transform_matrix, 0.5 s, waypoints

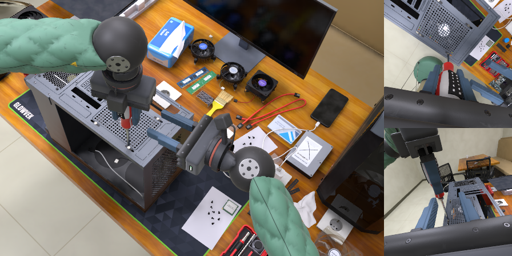R 550 -465 432, 57 81 -11, 82 -58 0, 42. L 568 -397 442, 0 1 -100, -34 -94 -1, 31. Camera 109 -434 1139, 52 -12 -85, -8 -99 9
right matrix: 0.061 0.818 0.572 0.550 0.089 -0.575 0.813 -0.465 0.994 0.001 -0.108 0.432; gripper: 0.042
left matrix: 0.942 -0.336 0.002 0.568 -0.336 -0.942 0.006 -0.397 0.000 -0.007 -1.000 0.442; gripper: 0.031

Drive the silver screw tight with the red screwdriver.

right matrix: 0.057 0.818 0.573 0.549 0.094 -0.575 0.812 -0.465 0.994 0.008 -0.110 0.433
left matrix: 0.688 0.725 -0.006 0.567 0.725 -0.688 -0.001 -0.397 -0.005 -0.004 -1.000 0.444; gripper: 0.021
